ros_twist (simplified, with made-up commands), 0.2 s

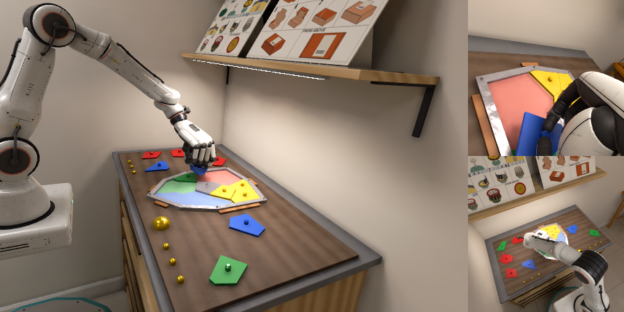R 629 66 60, 2 -2 -100, 62 -79 3, 2, tips 24 48 154, 26 79 156, 9 64 89, -15 61 79, -31 59 72. Base. Camera 254 -886 482, 46 83 -33, 89 -45 9

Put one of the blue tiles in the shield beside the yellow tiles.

twist: {linear: {x: -0.012, y: -0.148, z: -0.003}, angular: {x: 0.00, y: 0.00, z: 1.10}}
gripper: {position: 0.000}
thumb: {thumb_x: 0.000, thumb_y: 0.000, thumb_z: 0.000}
index: {index_x: 0.000, index_y: 0.000, index_z: 0.000}
middle: {middle_x: 0.000, middle_y: 0.000, middle_z: 0.000}
ring: {ring_x: 0.000, ring_y: 0.000, ring_z: 0.000}
little: {little_x: 0.000, little_y: 0.000, little_z: 0.000}
cmd_vel: {linear: {x: 0.000, y: 0.000}, angular: {z: 0.00}}
